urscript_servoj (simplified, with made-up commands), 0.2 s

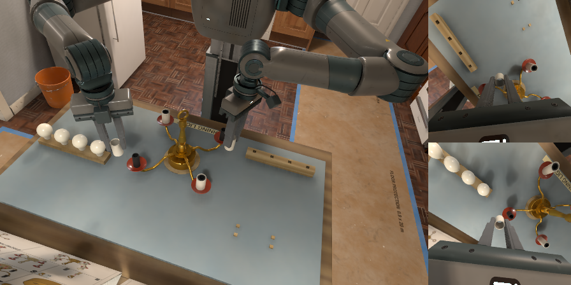R joints 87 28 -85 84 -90 92 26, 676 -137 161, -4 5 -100, -50 86 6, 27. L joints 88 39 -89 120 -94 88 -32, 531 149 156, 5 -4 -100, 92 -38 7, 26. Torso joints 791. Base. Camera 1111 212 757, -67 -13 -73, -30 95 10
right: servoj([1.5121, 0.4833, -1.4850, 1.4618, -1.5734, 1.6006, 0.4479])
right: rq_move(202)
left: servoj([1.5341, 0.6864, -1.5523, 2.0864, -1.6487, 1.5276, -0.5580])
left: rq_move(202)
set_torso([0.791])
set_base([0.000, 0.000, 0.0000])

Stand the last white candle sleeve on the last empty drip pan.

right: servoj([1.4963, 0.4904, -1.4782, 1.5603, -1.5571, 1.5960, 0.3468])
right: rq_move(214)
left: servoj([1.5440, 0.6781, -1.5548, 2.2408, -1.6485, 1.5235, -0.6660])
left: rq_move(214)
set_torso([0.789])
set_base([0.000, 0.000, -0.0002])
